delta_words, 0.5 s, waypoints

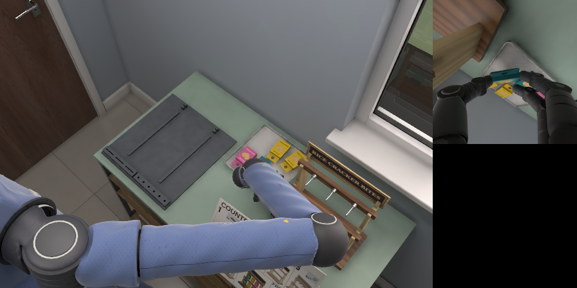R 134 1516 784, 38 84 39, -92 32 21, 44, tips 0 -35 176, 15 37 178, -15 27 176. Base. Camera 1620, -4 85 53, 100 4 0

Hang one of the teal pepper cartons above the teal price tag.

R left 5 up 13 near 35 tipnear 13 ccw 28 tipright 11 close 15t500508498i500488498m500500500 B500500500
